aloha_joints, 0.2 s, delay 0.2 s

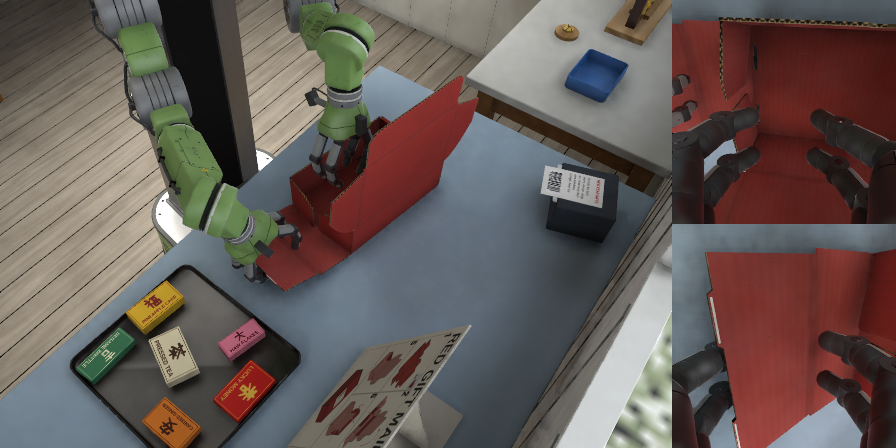R joints 18 11 26 67 149 142 24, 523 -241 33, 0 41 -91, 0 91 41, 55, tips 18 -36 146, 18 35 146, -18 36 146, -18 -35 146. L joints -29 8 39 72 131 137 70, 517 -62 121, 14 -14 -98, -1 99 -14, 39, tips 18 28 146, 18 -27 146, -18 -28 147, -18 28 147. Torso joints 700. Base. Camera 1061 -603 976, -43 42 -80, 69 73 1
[-0.509, 0.148, 0.675, 1.253, 2.289, 2.398, 1.216, 0.31, 0.018, 0.028, 0.146, 0.018, -0.027, 0.146, -0.018, -0.028, 0.147, -0.018, 0.028, 0.147, 0.317, 0.187, 0.454, 1.165, 2.601, 2.475, 0.410, 0.43, 0.018, -0.036, 0.146, 0.018, 0.035, 0.146, -0.018, 0.036, 0.146, -0.018, -0.035, 0.146, 0.700, 0.000, 0.000, 0.000]

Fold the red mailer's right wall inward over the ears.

[-0.371, 0.099, 0.707, 1.143, 2.163, 2.501, 0.970, 0.31, 0.018, 0.028, 0.146, 0.018, -0.028, 0.146, -0.018, -0.028, 0.147, -0.018, 0.028, 0.147, 0.317, 0.188, 0.453, 1.164, 2.601, 2.474, 0.410, 0.43, 0.018, -0.036, 0.147, 0.018, 0.035, 0.146, -0.018, 0.036, 0.146, -0.018, -0.035, 0.146, 0.700, 0.000, 0.000, 0.000]
